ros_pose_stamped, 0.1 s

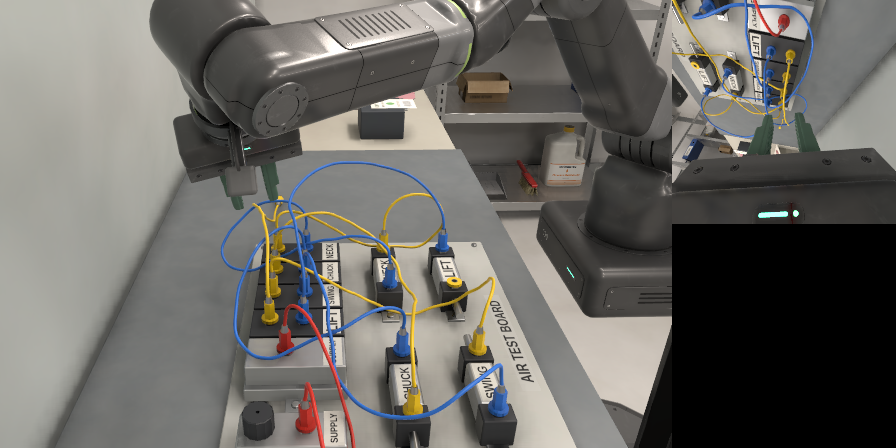R 646 282 240, -4 -53 -85, 96 20 -18, 27. Base. Camera 571 898 524, -2 -88 -47, -100 2 0
pose: {position: {x: 0.6455, y: 0.2821, z: 0.2400}, orientation: {x: 0.588, y: 0.761, z: -0.231, w: 0.149}}
gripper: {position: 0.0275}
base: {forward: 0.0000, left: 0.0000, turn_left: 0.000}

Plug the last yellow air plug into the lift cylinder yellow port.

pose: {position: {x: 0.6475, y: 0.2499, z: 0.2783}, orientation: {x: 0.468, y: 0.843, z: -0.239, w: 0.116}}
base: {forward: -0.0002, left: -0.0002, turn_left: 0.000}
